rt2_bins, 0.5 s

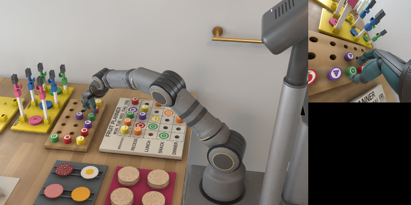R 585 -284 64, 0 0 -100, 72 -69 0, 40, tips 12 13 104, 20 65 105, 6 66 105. Base. Camera 119 970 984, 14 -82 -56, -99 -16 -1

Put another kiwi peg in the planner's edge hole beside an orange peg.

0 128 128 111 128 128 128 166 128 132 128 128 123 128 128 123 128 128 128 128
